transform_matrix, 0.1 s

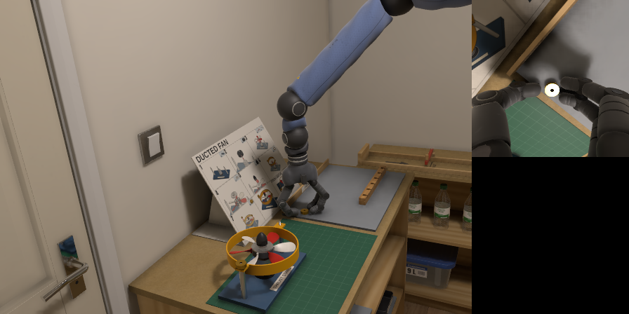R 755 -416 11, -4 -4 -100, -81 -58 6, 31, tips 0 -27 159, 15 26 160, -15 26 161. Base. Camera 359 820 705, 42 -84 -35, -91 -41 -10
matrix: 0.579 -0.814 -0.045 0.755 -0.816 -0.577 -0.038 -0.416 0.005 0.058 -0.998 0.011; gripper: 0.031; thumb: 0.000 -0.027 0.159; index: 0.015 0.026 0.160; middle: -0.015 0.026 0.161
base: 0.000 0.000 0.000

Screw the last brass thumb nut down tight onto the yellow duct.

matrix: 0.579 -0.814 -0.046 0.755 -0.816 -0.577 -0.038 -0.416 0.004 0.059 -0.998 0.011; gripper: 0.013; thumb: 0.000 -0.016 0.159; index: 0.015 0.015 0.160; middle: -0.015 0.014 0.161
